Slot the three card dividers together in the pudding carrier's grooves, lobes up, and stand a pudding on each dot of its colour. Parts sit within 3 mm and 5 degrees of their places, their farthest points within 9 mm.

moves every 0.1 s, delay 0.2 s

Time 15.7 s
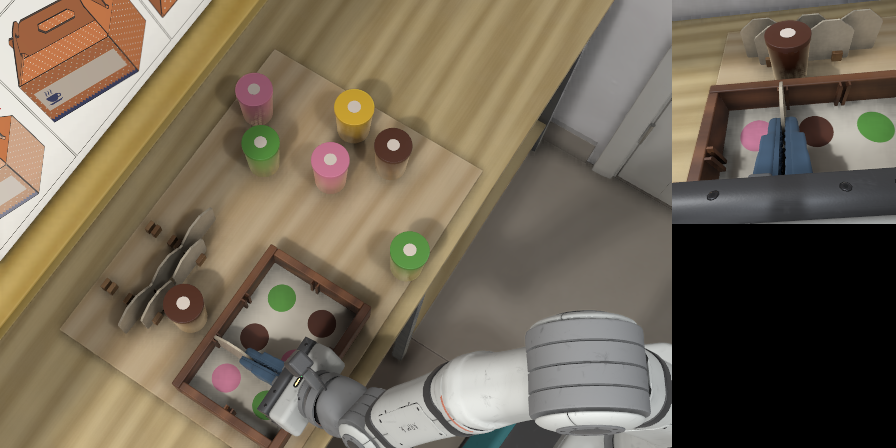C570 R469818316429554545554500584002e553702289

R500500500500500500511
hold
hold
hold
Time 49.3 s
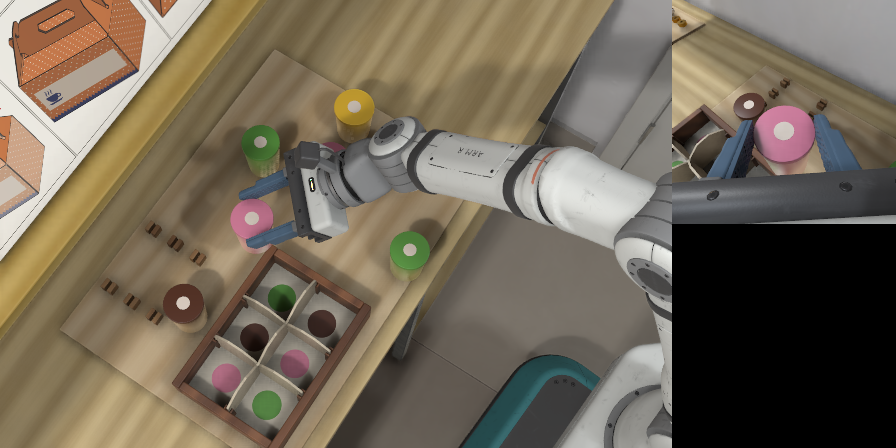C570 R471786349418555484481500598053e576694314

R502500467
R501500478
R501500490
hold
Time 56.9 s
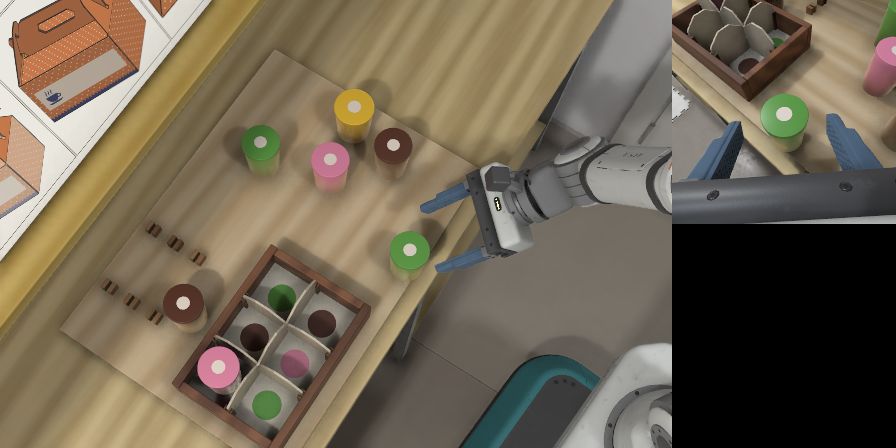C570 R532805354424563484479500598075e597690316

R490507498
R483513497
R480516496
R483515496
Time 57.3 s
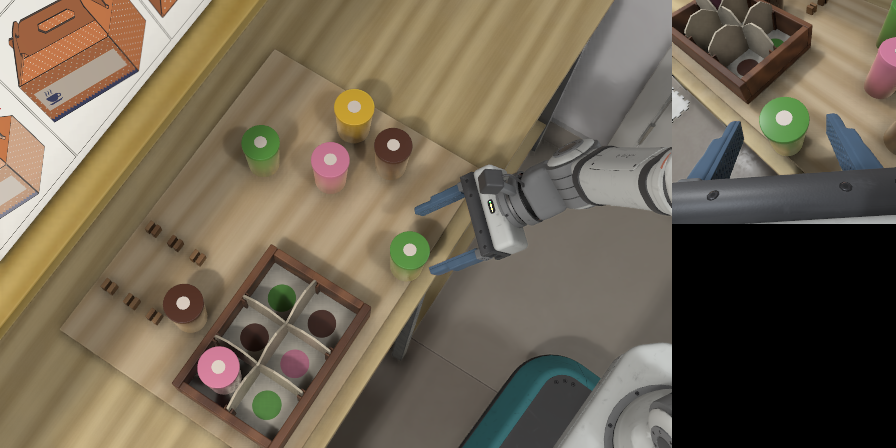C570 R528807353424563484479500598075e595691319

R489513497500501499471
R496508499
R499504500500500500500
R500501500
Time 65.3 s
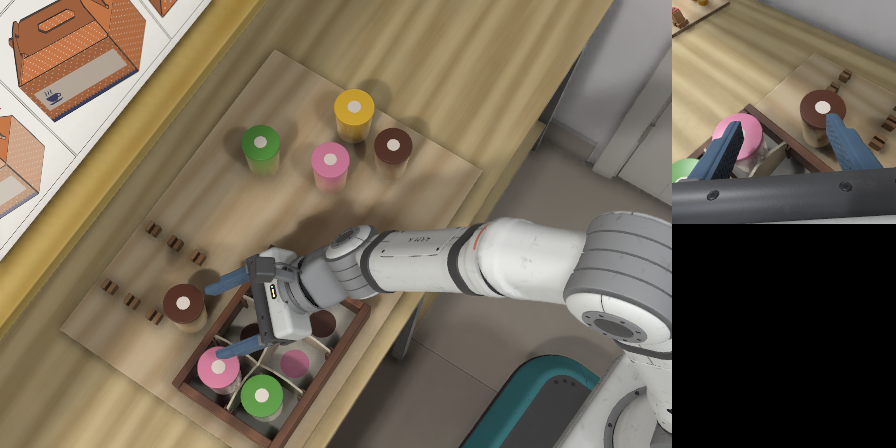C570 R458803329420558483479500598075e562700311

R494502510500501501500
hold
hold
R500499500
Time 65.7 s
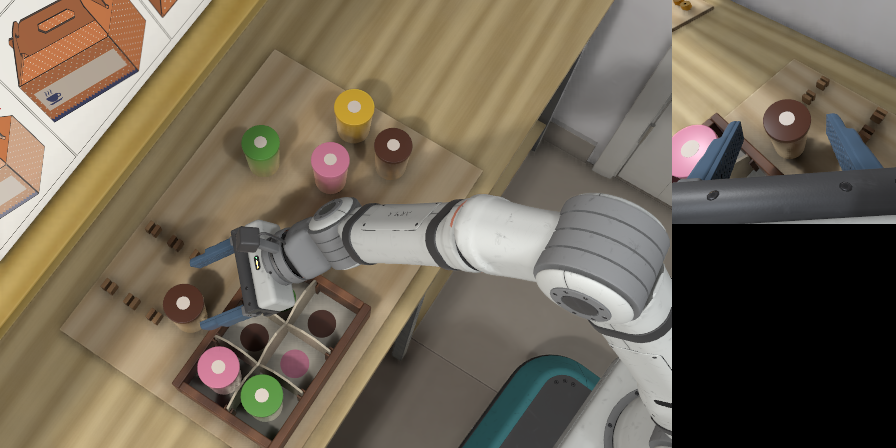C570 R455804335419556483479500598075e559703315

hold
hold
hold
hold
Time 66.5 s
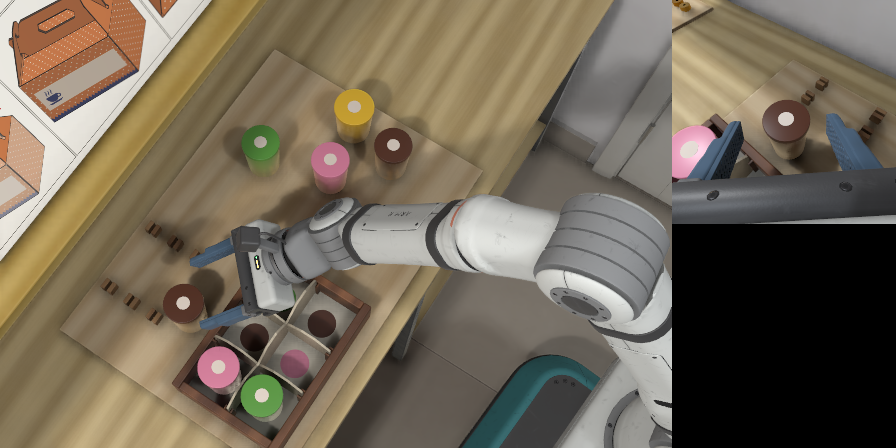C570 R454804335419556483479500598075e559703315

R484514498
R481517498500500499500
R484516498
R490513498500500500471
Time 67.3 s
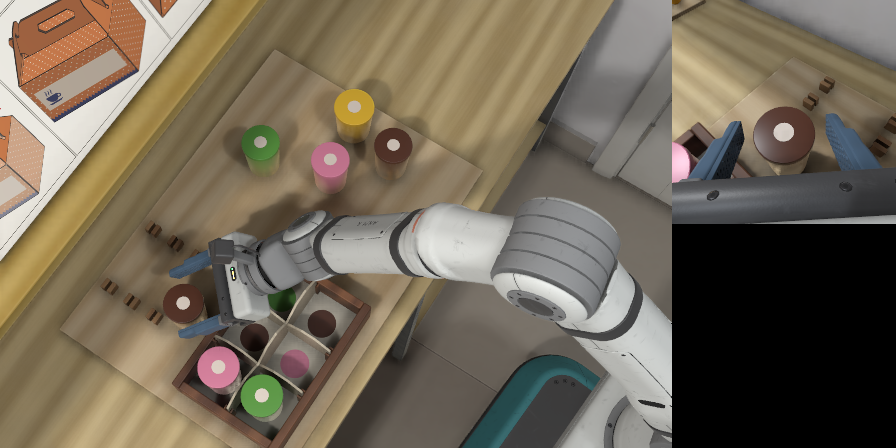C570 R446813334419557483479500598065e550710317

hold
hold
hold
R500500500500500500492
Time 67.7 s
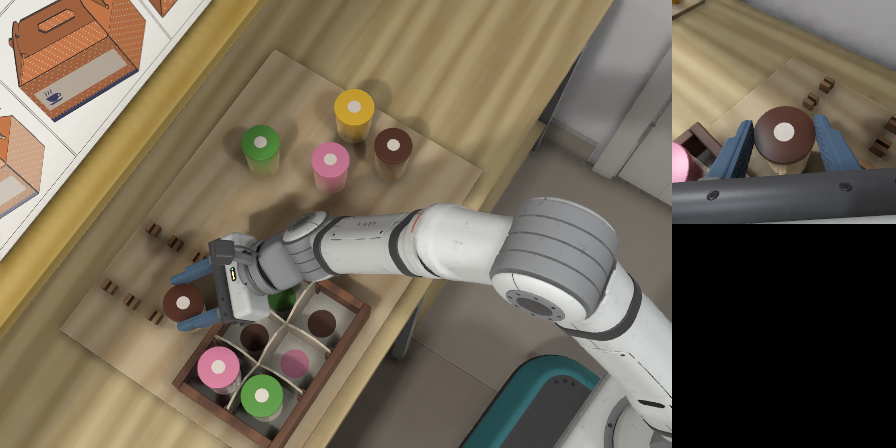C570 R446813334419557483479500598053e550710317

hold
R500499500
R500494500
R500486500
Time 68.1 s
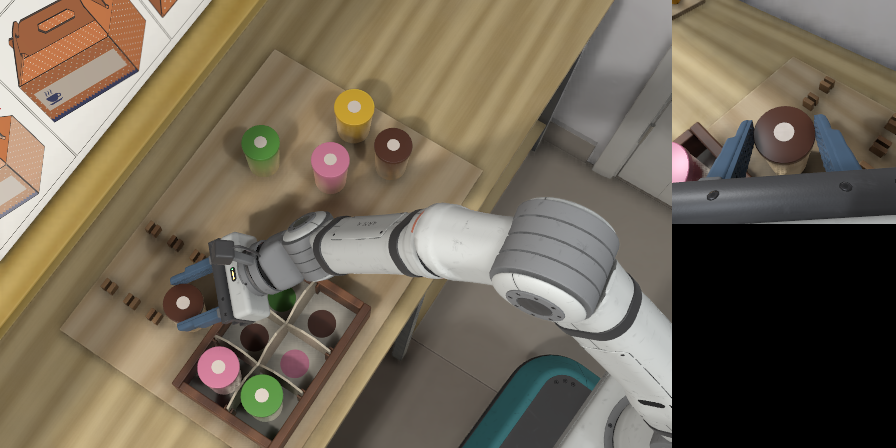C570 R446813334419557483479500598053e550710317

R501472500
R504461499
R512453498
R522452496
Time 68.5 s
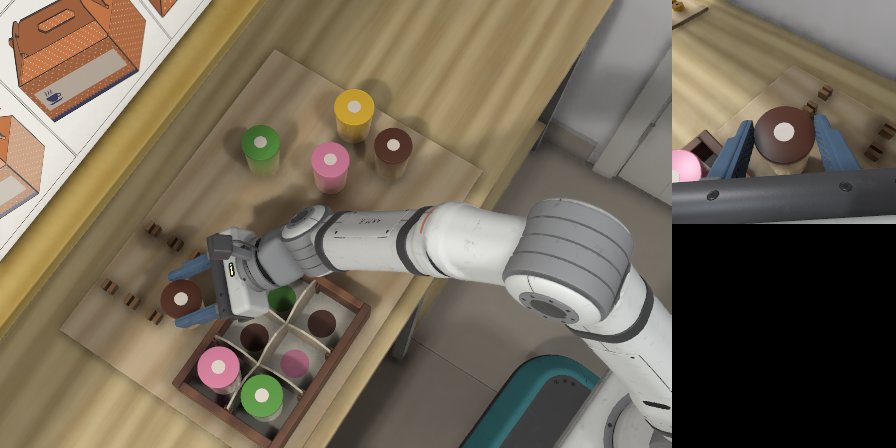C570 R447804334419557483479500598053e555705314

R533459493
R541469491
R545483490
R543494491
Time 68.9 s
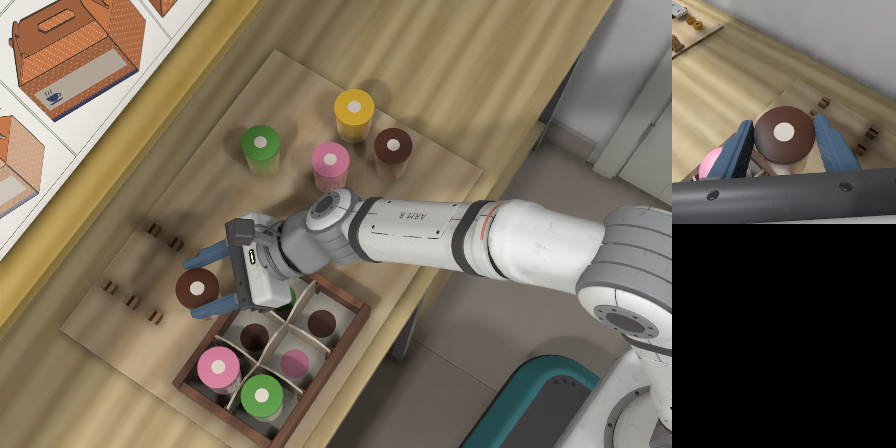C570 R459787331419557483479500598053e571695308

R533501493
R521503496
R510503498
hold
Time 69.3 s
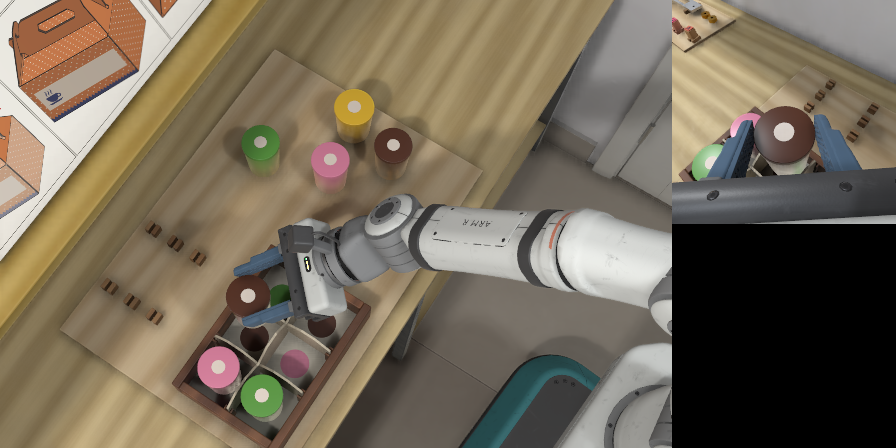C570 R472786328419557483479500598053e581690304

hold
hold
hold
hold
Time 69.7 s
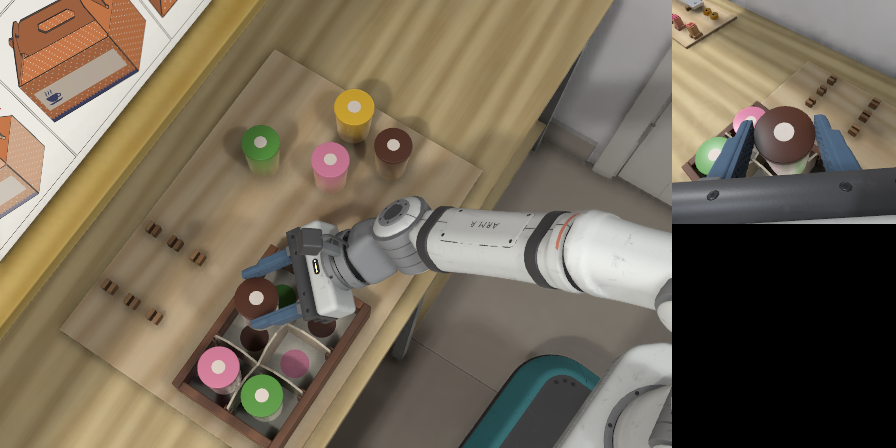C570 R473786328419557483479500598053e581690304

hold
hold
hold
R495502497
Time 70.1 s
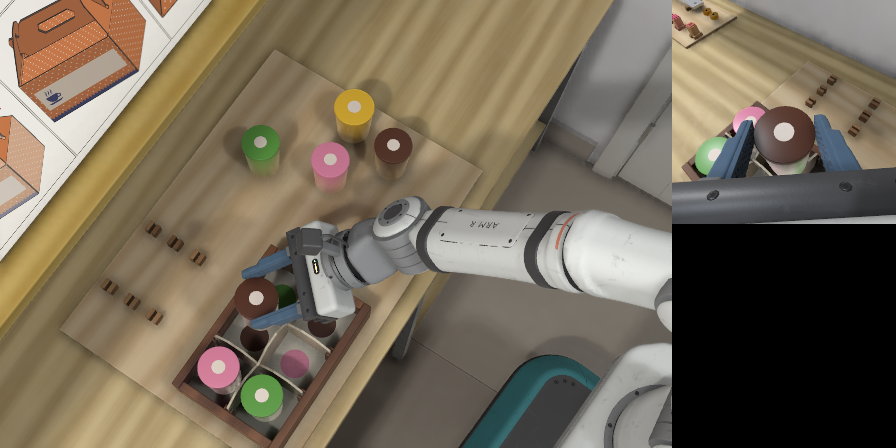C570 R473786328419557483479500598053e581690304

R490506494
R489517493
R493526495
R497534497
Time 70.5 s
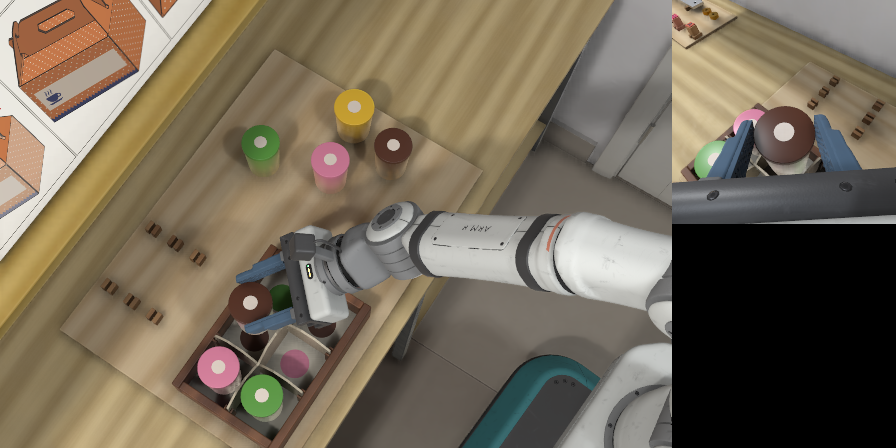C570 R470789326420557483479500598053e577691305

R499536499
R501532500
R501526500
R501518500
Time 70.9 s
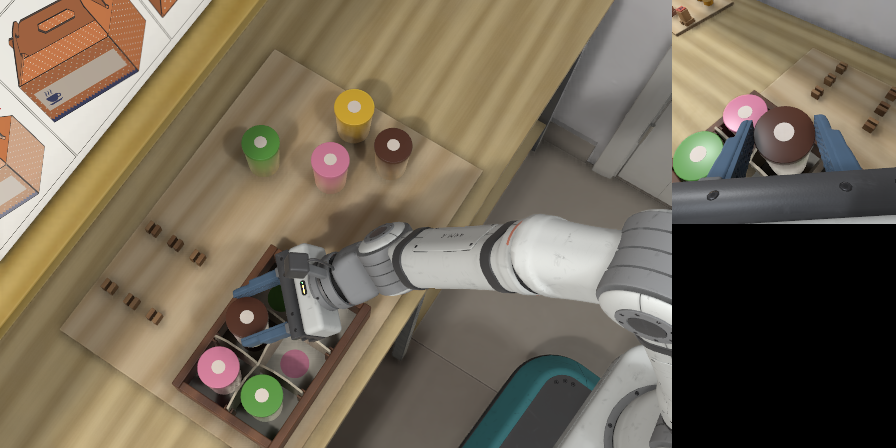C570 R469803325419557483479500598053e568696309

R500512500
R500508500
R500505500
R501503500
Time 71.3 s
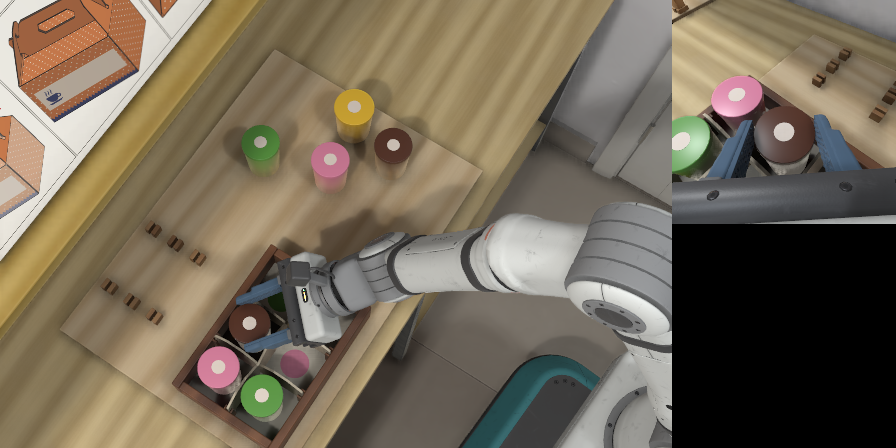C570 R469809325419557483479500598053e564699311

hold
hold
hold
hold
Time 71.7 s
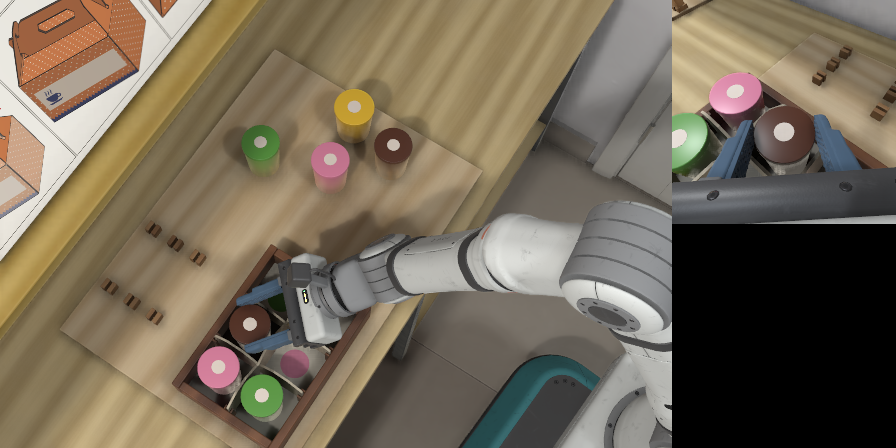C570 R469810325419556483479500598053e563699312

hold
hold
hold
R500500500500500500500
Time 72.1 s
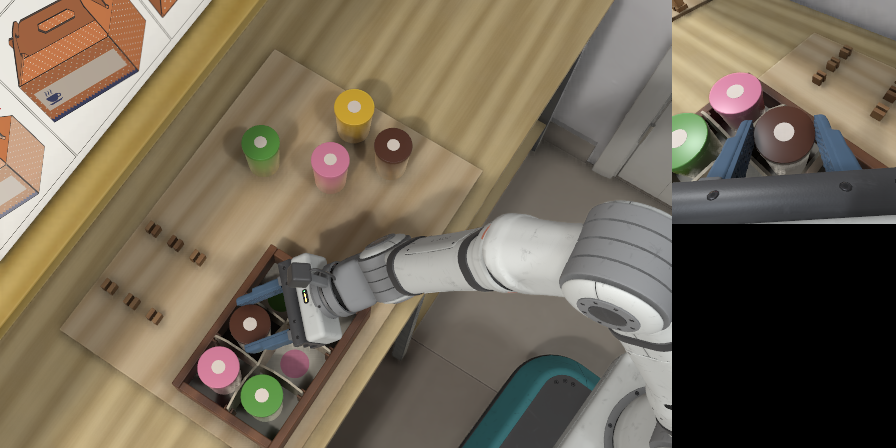C570 R469810325419556483479500598053e563699312

hold
hold
hold
R500500500500500500510
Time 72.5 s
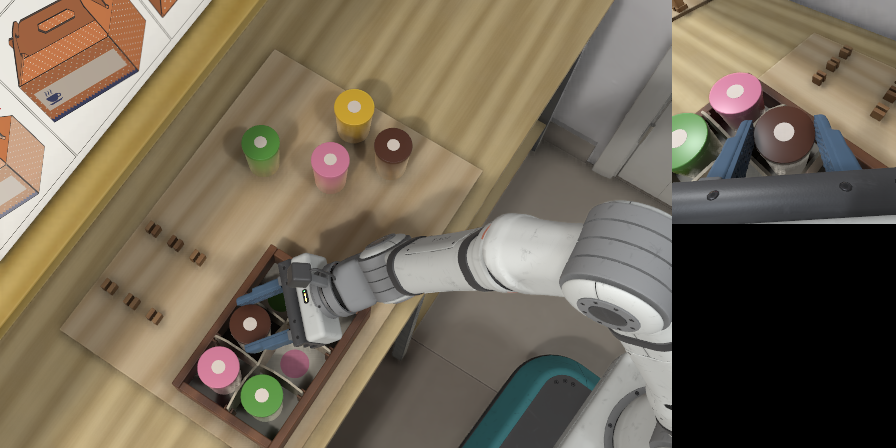C570 R469810325419556483479500598053e563699312

R500500500500500500509
hold
hold
hold
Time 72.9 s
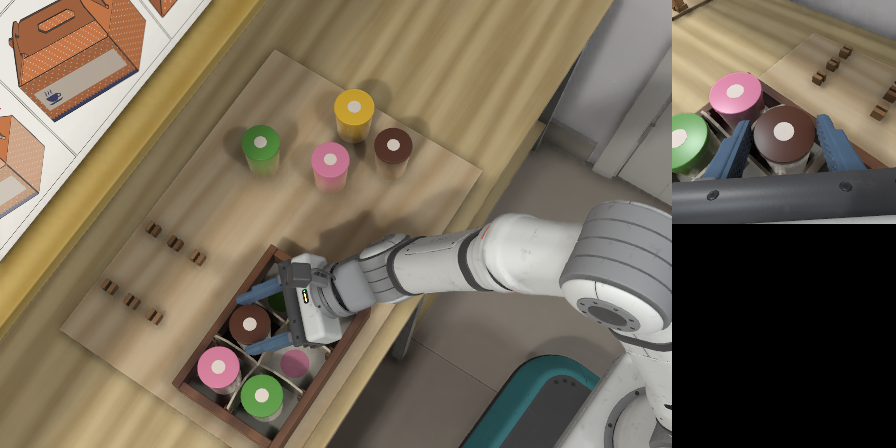C570 R469810325419556483479500598062e563699312

R500495500
R500489500500501500513
R504481506500503500500
R510476516500505499500
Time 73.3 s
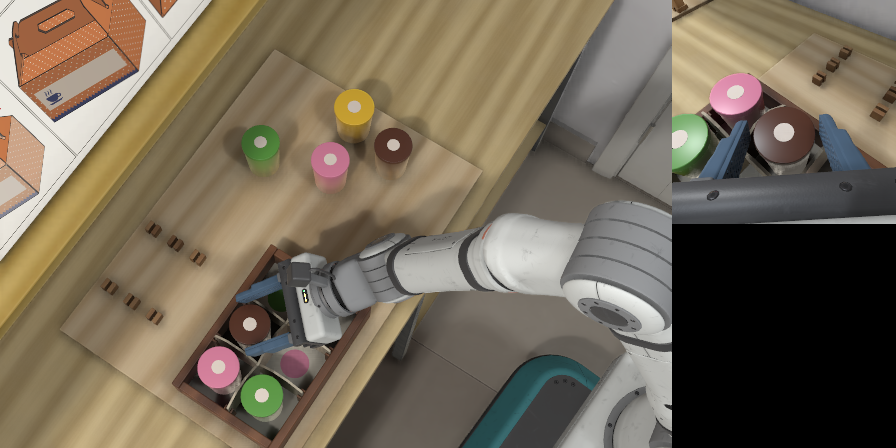C570 R469808326419556483480500598062e565698311

R518475530500509499500
R525478542500514499500
R529482550500516499500
R531484553500517499500
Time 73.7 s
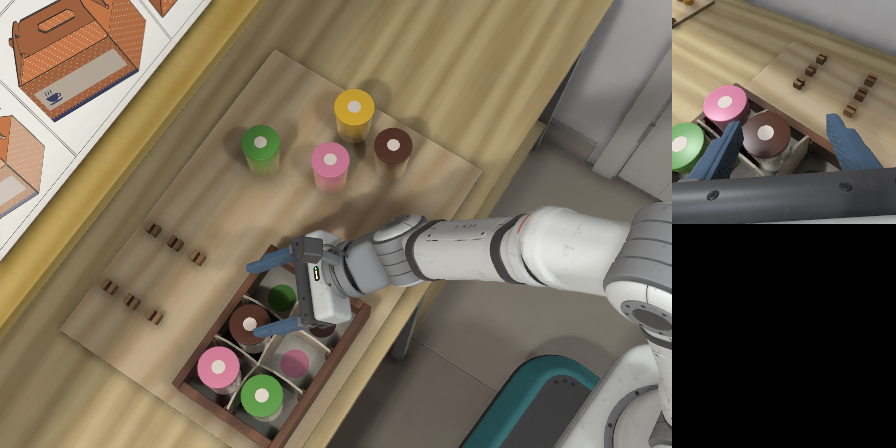C570 R476799336418557493492500600075e575693309

R531489554500517499500
R532495554500517499500
R532504554500517499500
R532512553500517499500
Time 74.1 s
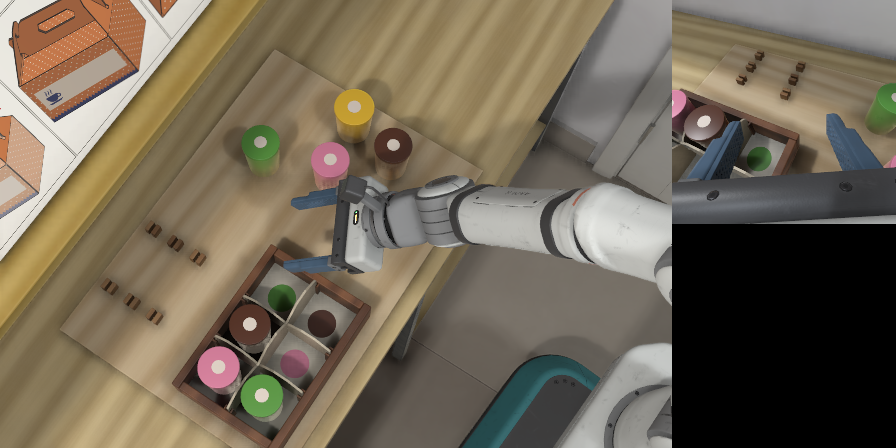C570 R488794358420558512515500599075e583691310

R530518549500516499500
R527522545500513499500
R522520536500509500500
R515515524501505500500
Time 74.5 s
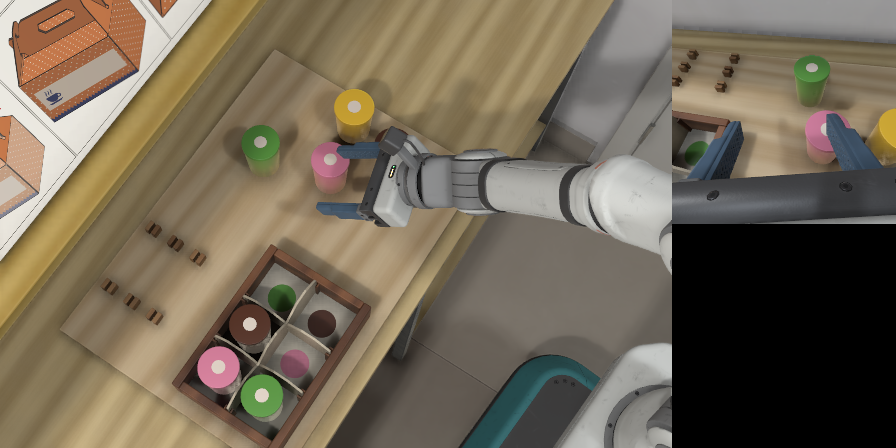C570 R500800377424559528535500594075e584693317

R508507513
hold
R500500501
hold
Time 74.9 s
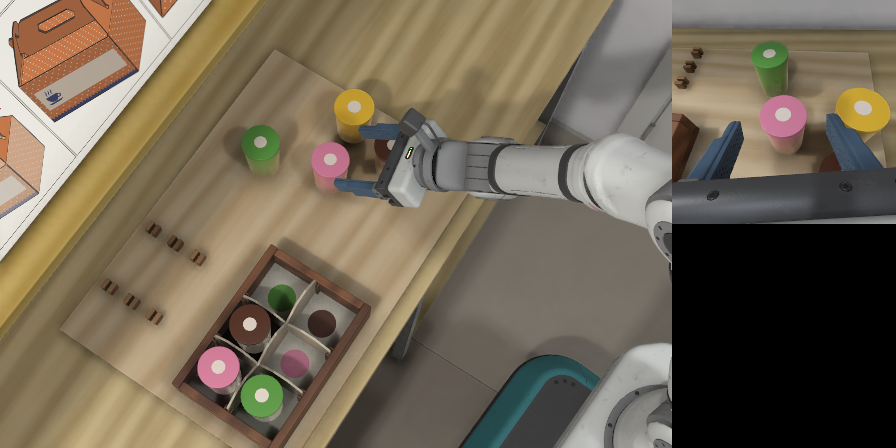C570 R505804384426559532539500592075e583695322

hold
hold
hold
hold
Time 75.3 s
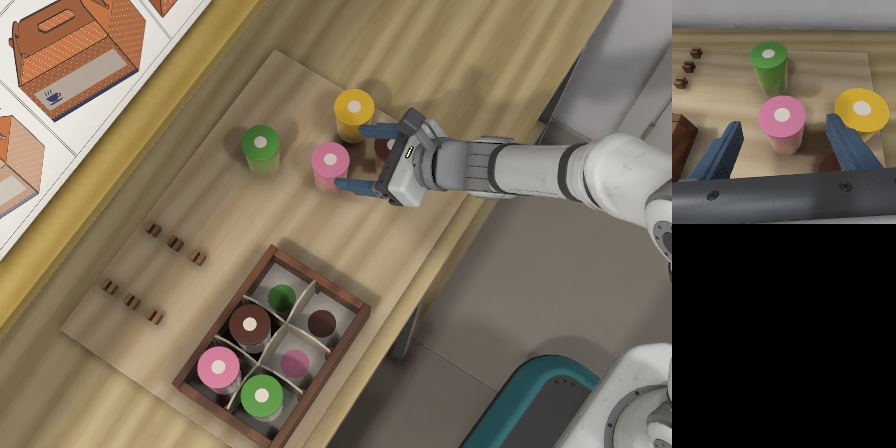C570 R504804384426559532539500592075e583695322

hold
hold
hold
R496503502
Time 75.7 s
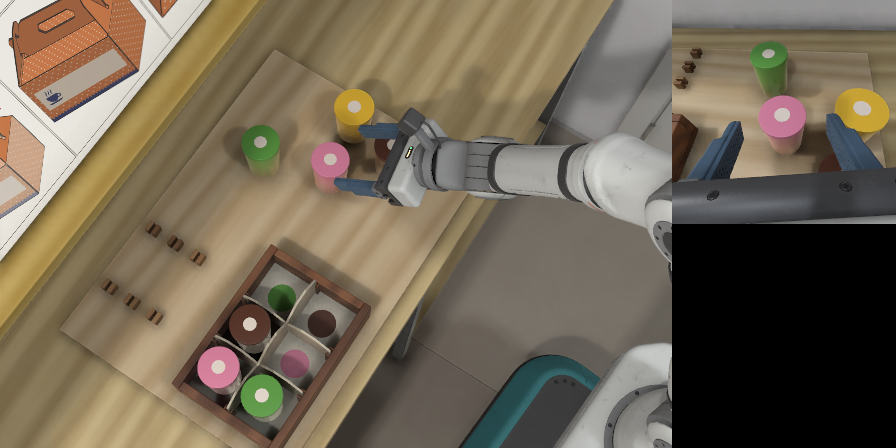C570 R504804384426559532539500592075e583695322

R490507503
R483513506
R480516507
R483516506
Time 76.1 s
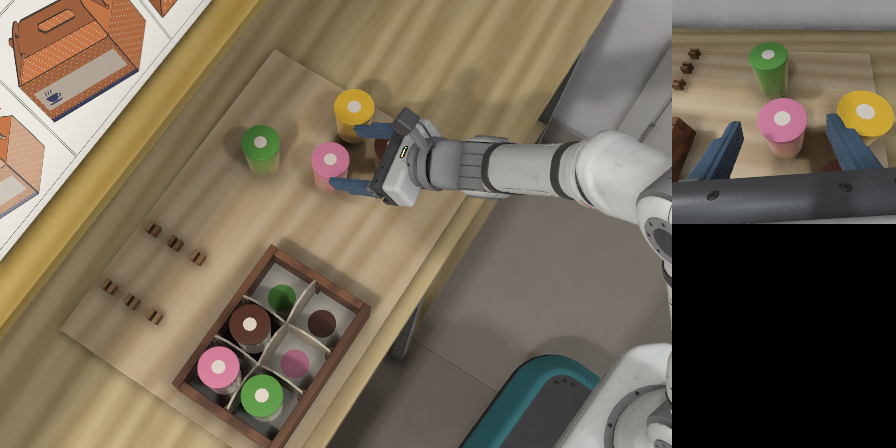C570 R501807385426559532539500592075e579697325

R489513504500500500471
R495508501500500500500
R499504500
hold
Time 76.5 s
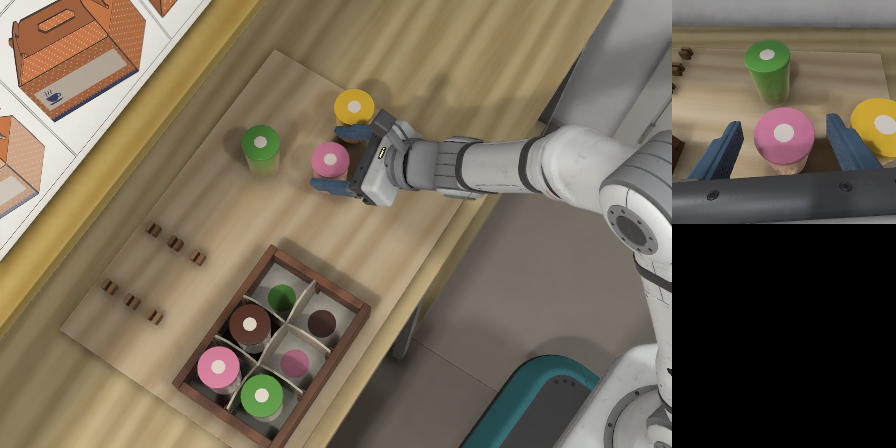C570 R496813387426559532539500592075e574701329

hold
hold
R500500500
hold
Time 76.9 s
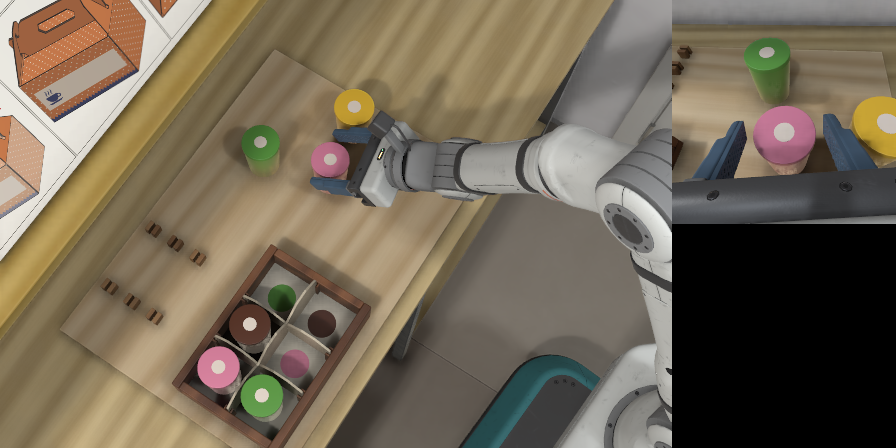C570 R496813387426559532539500592061e574701329

hold
hold
R500500500500500500492
hold
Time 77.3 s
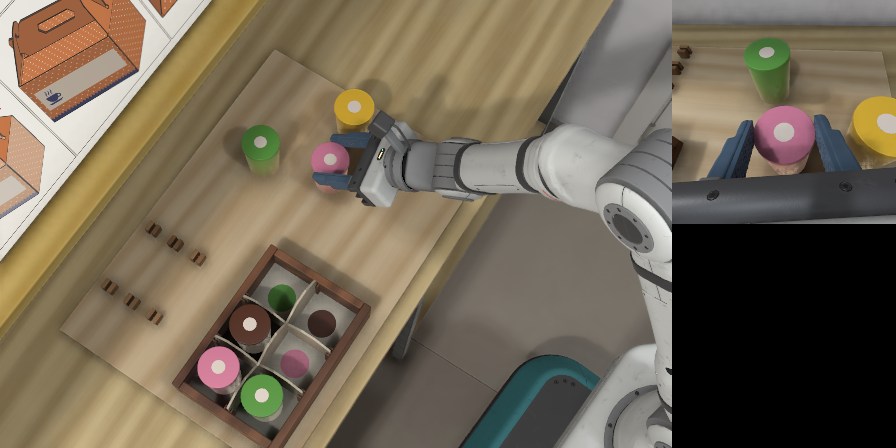C570 R496813387426559532539500592053e574701329

hold
hold
hold
hold
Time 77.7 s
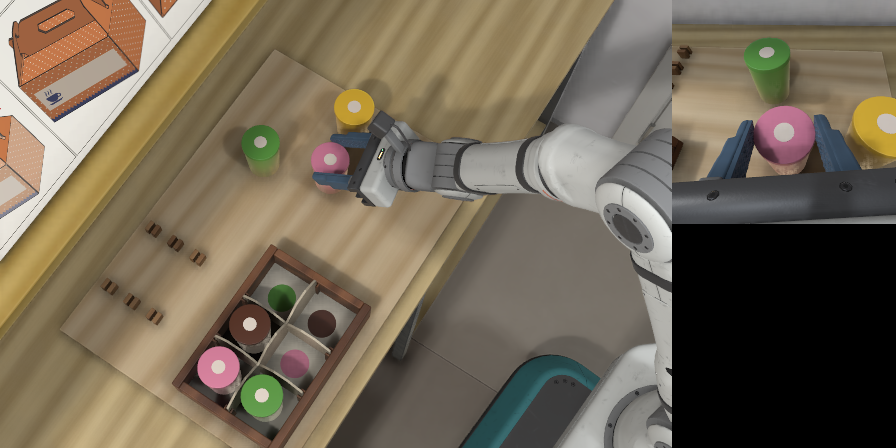C570 R496813387426559532539500592053e574701329

R500494500
R500486499
R499473496500497500500
R498464489500494500500
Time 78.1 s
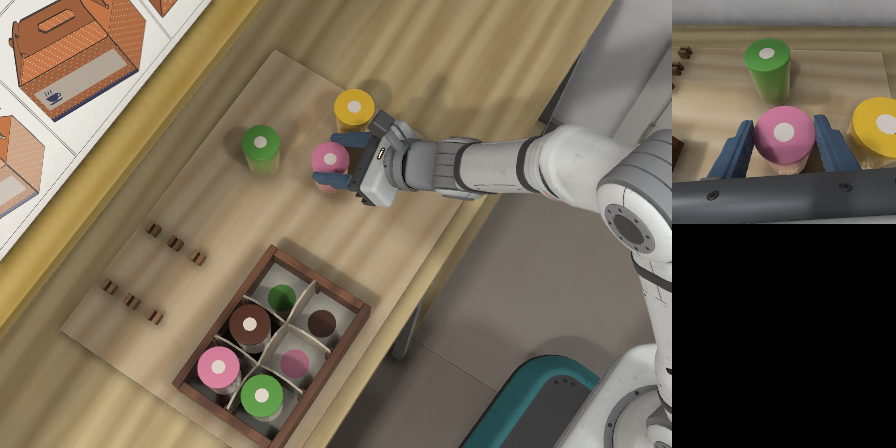C570 R496811387426559532539500592053e575700328

R496463475500491500500
R493468460500488500500
R491473450500486500500
R490476446500485501500
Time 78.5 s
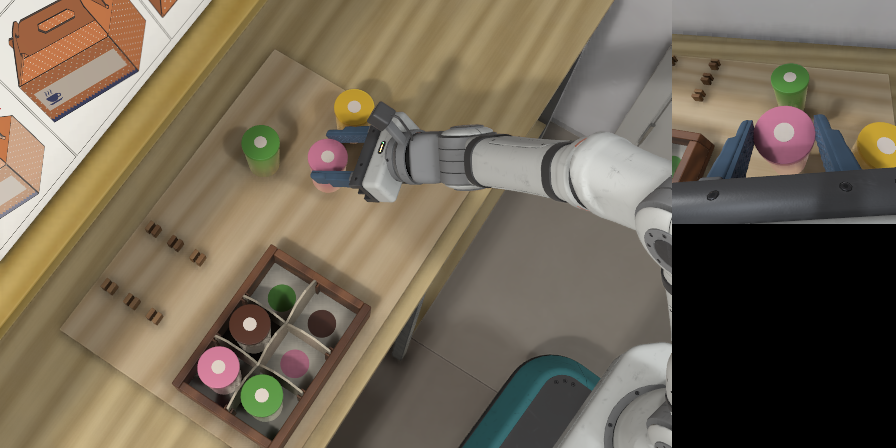C570 R494797378423559523529500596053e582693318

R490479444500485501500
R490482443499485500500
R490486442499485500500
R490490441500485500500
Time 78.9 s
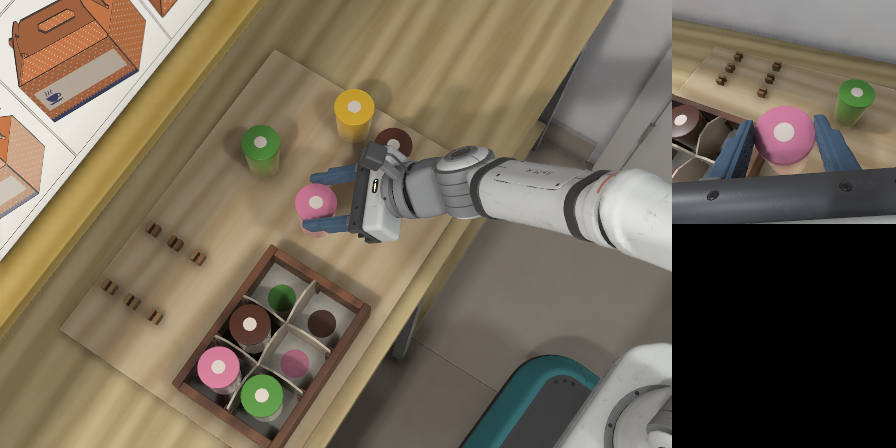C570 R490789356420559507509500600053e588689307

R490495440500485500500
R490499441499485500500
R491503445499487500500
R492504452500490501500
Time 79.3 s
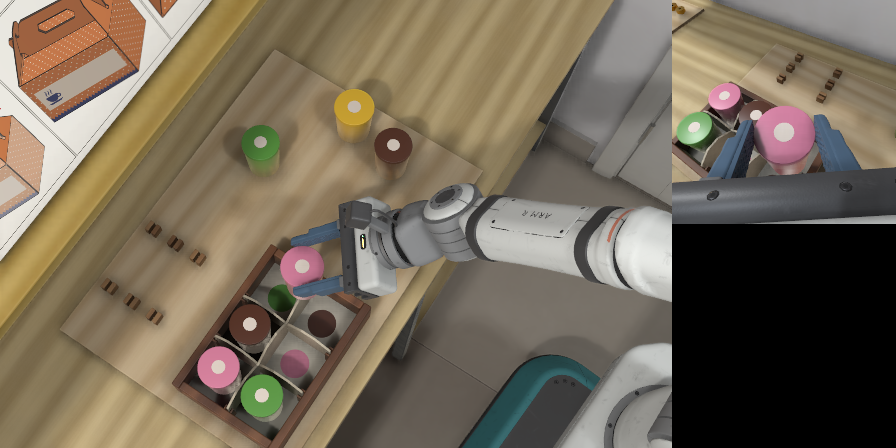C570 R486786332420559491489500599053e590687301

R495503464
R497502477500498500500
R498501490
R499500497
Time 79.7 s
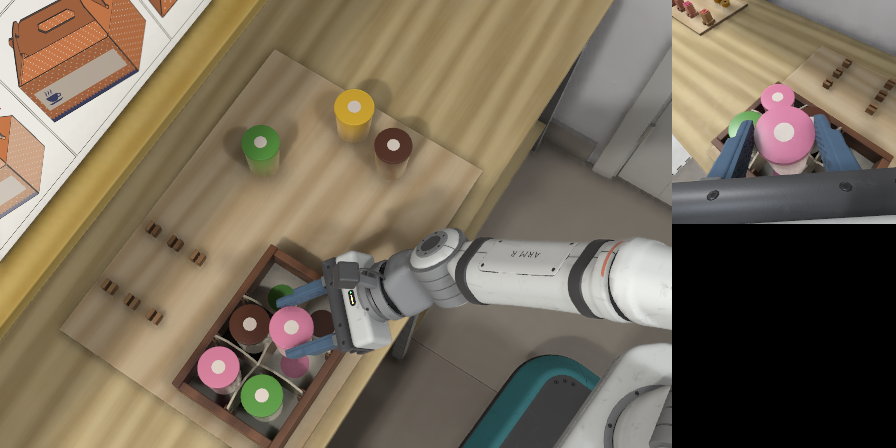C570 R484787317421559484480500598053e590687298

hold
hold
hold
hold
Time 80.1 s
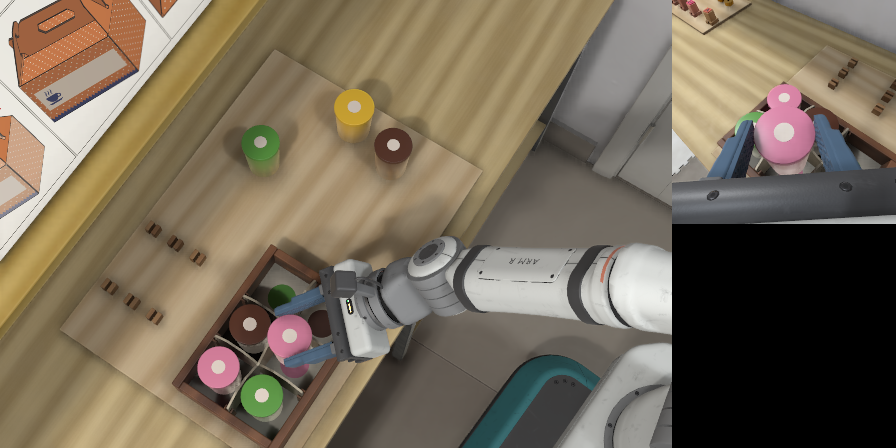C570 R483788316421559484480500598053e590687297

hold
hold
hold
R500505500
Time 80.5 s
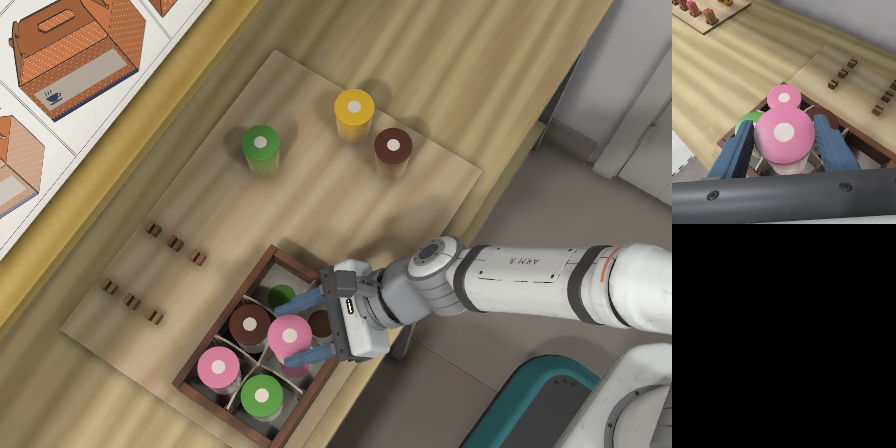C570 R483788316421559484480500598053e590687297

R500512499
R499522499500499500500
R499530499
R500534500
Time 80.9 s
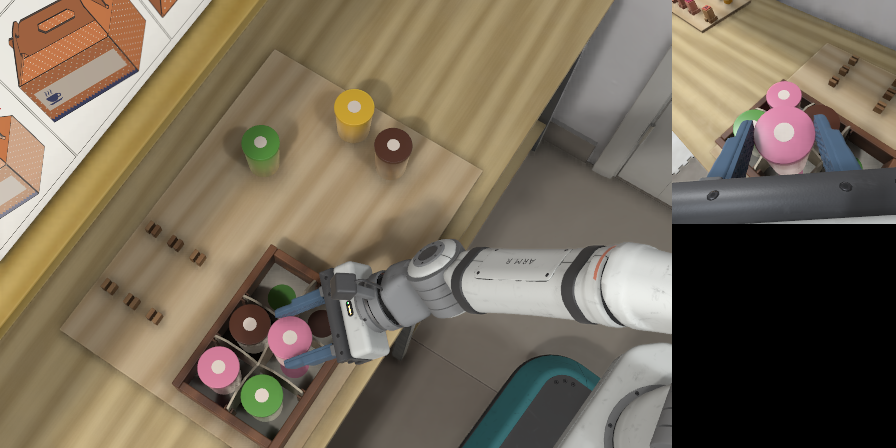C570 R483792316421559483479500598053e586688299

R500533500
R501526500
R500519500
R501513500
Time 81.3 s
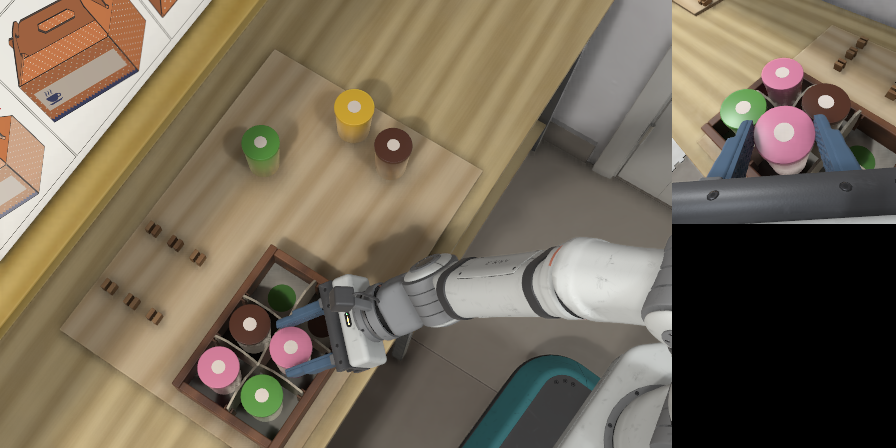C570 R483805316421559483479500598053e576692304

R500510500
R500507500
R500505500
hold
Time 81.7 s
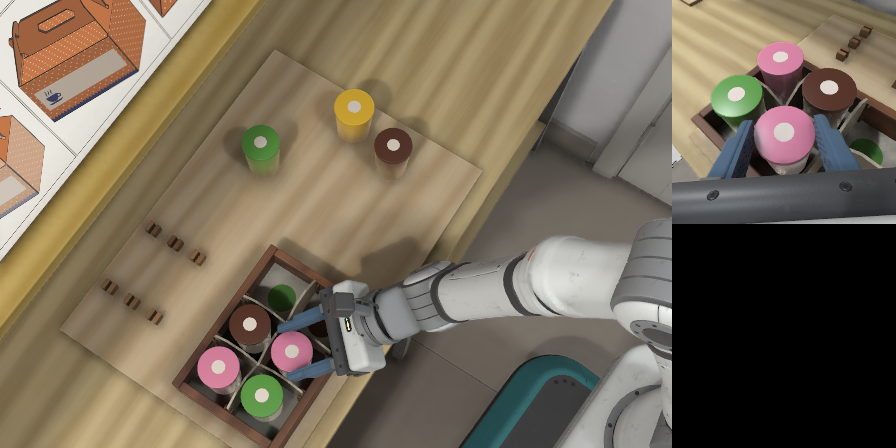C570 R483809316421559483479500598053e572694306

R501501500
hold
hold
hold
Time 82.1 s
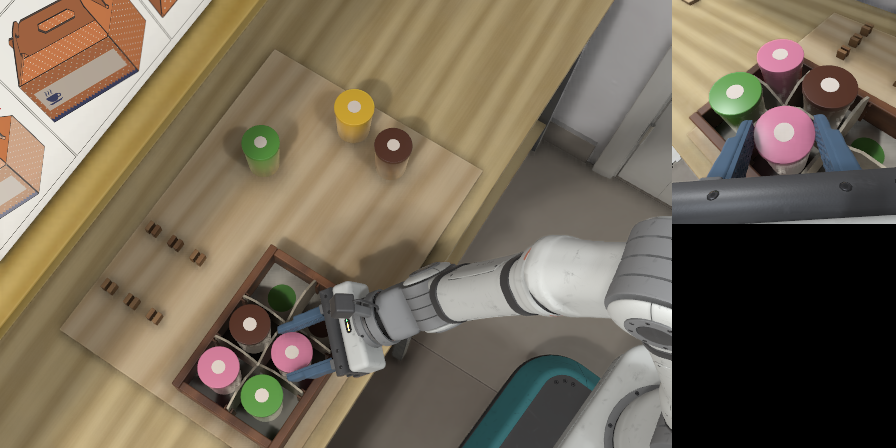C570 R483810316421559483479500598053e571694306

hold
hold
hold
R500500500500500500500
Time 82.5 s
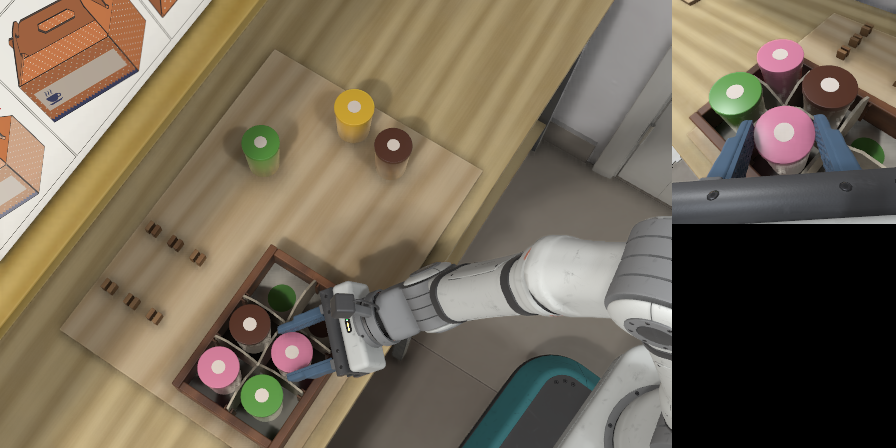C570 R483810316421559483479500598053e571694306

hold
hold
hold
hold
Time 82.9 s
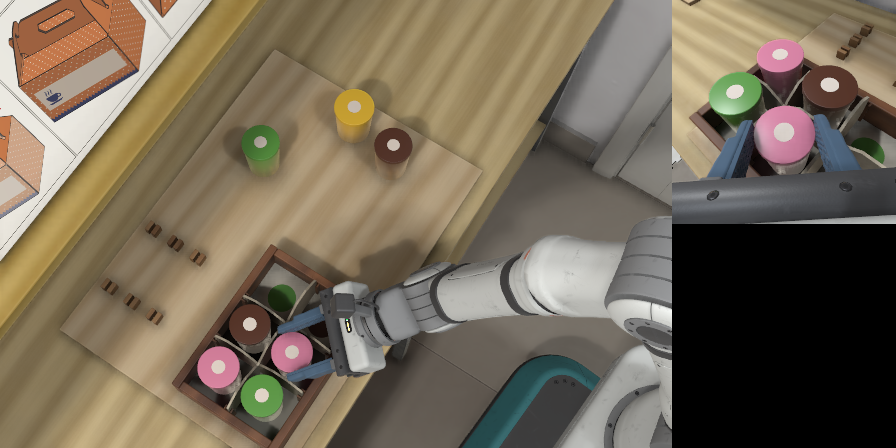C570 R483810316421559483479500598053e571694306

hold
hold
hold
R500500500500500500510
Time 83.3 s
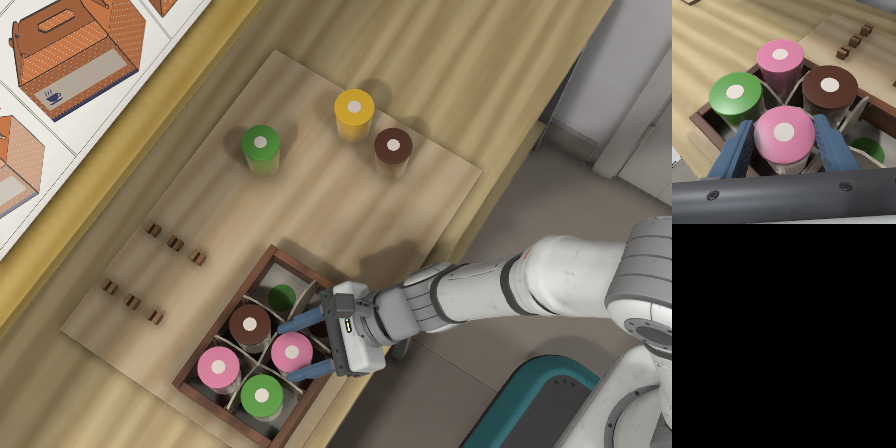C570 R483810316421559483479500598053e571694306

R500500500500500500509
hold
hold
R500499500
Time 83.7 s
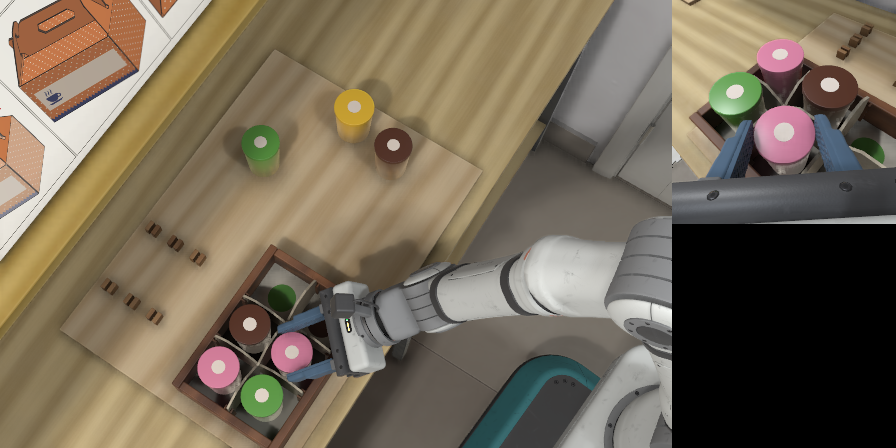C570 R483810316421559483479500598062e571694306

R500495500
R500489501500500500513
R500478504
R500471509
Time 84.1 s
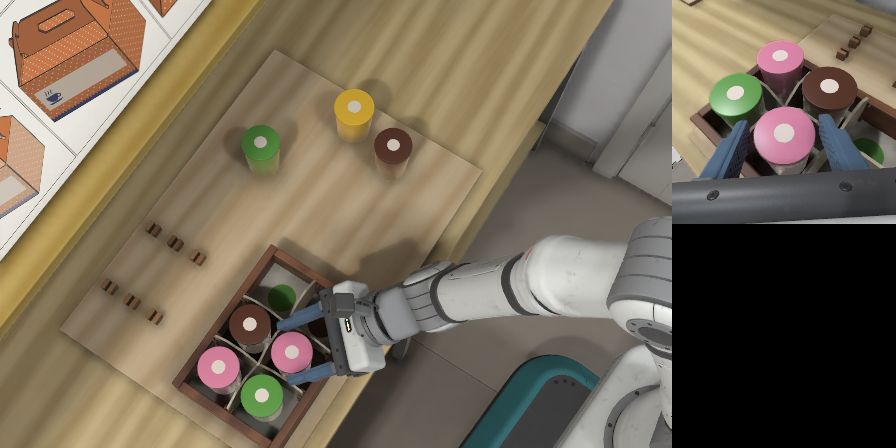C570 R483808316421559483479500598063e573693306

R499475522
R498486536
R496497548
R496502553500500501500
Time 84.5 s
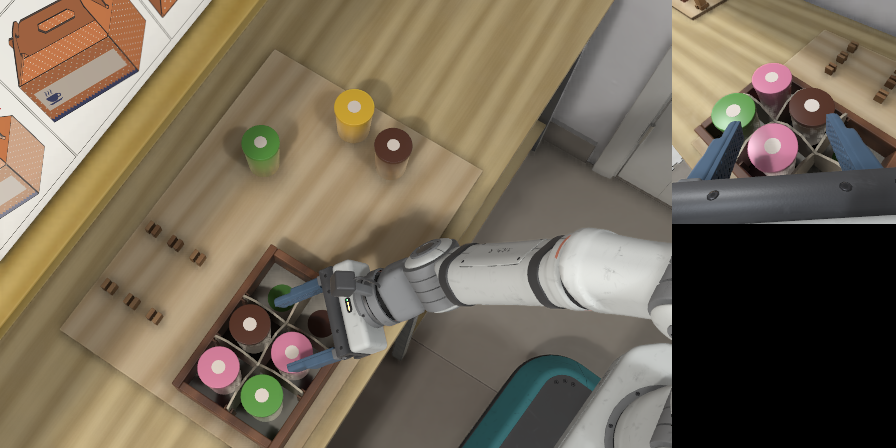C570 R483799324421559483479500598075e579691306

R496504555
R496504556500500501500
R496504556499501501500
R497505555
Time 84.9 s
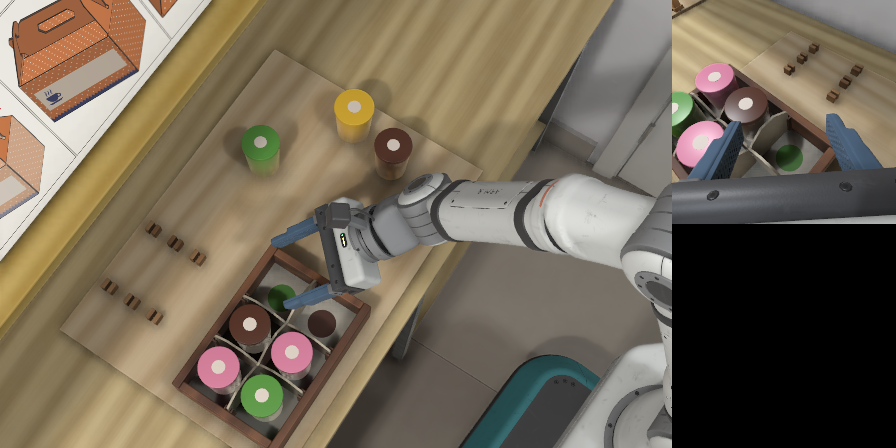C570 R481800346420558482478500598075e575695317

R497505555500500501500
R496504555
R496504556500500501500
R496504555500501501500
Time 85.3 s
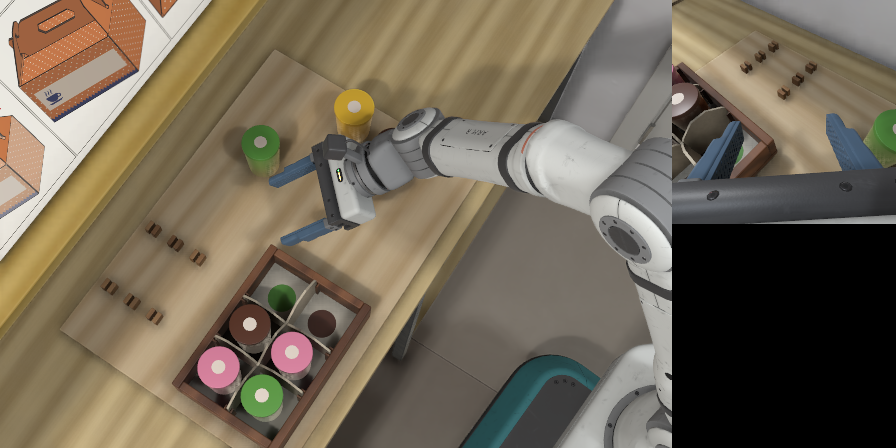C570 R480802368420557482478501598075e572702330

R497504552
R497503546500501501500
R498502535
R498501522
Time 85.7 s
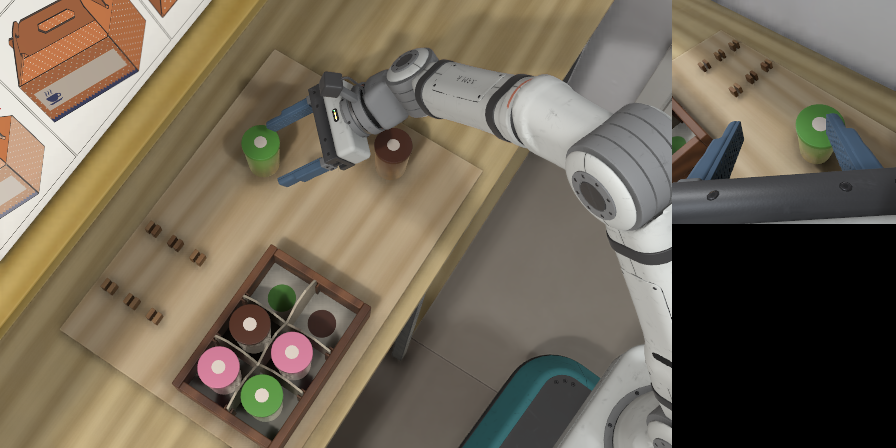C570 R479804389419556482479501598075e569711342

R500500511
hold
hold
hold
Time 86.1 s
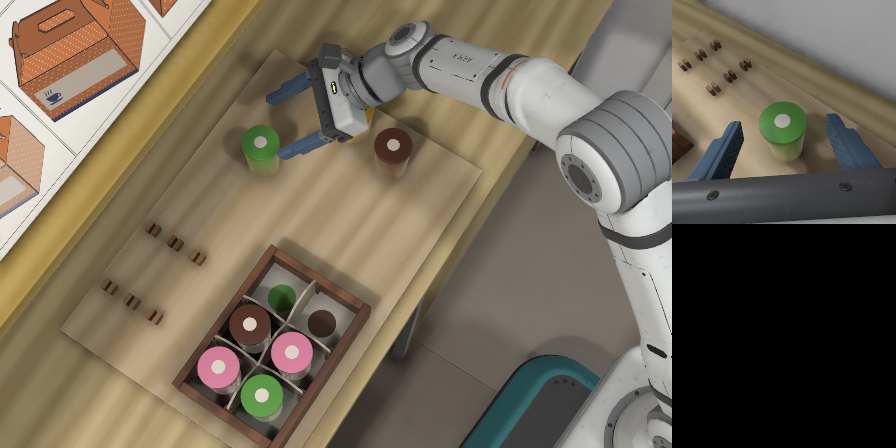C570 R479805395419556482479501598075e569714346

hold
R495503498
R491507497
R485514495
R484517495
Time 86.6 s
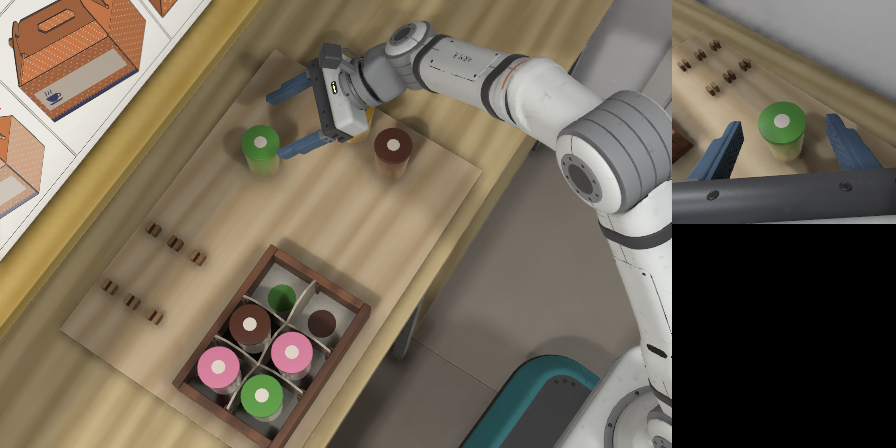C570 R477805395419556482479501598075e568715346

R486517495
R490513497501500500471
R496508499
R499504500
